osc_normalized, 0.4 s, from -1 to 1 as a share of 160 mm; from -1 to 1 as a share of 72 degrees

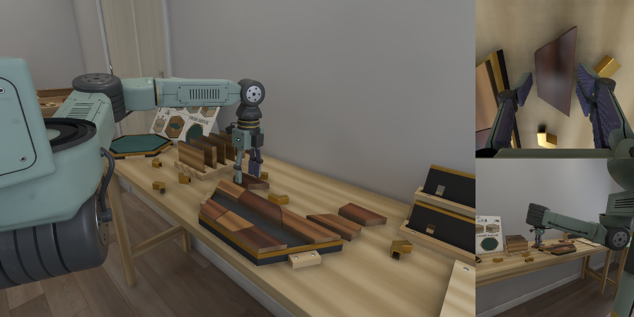R 750 116 35, 0 0 -100, 100 -9 0, 60. Camera 176 -309 377, 72 58 -38, 63 -78 2

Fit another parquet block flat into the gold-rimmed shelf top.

[-0.001, -0.002, -0.002, 0.000, 0.000, 0.000, 0.29]
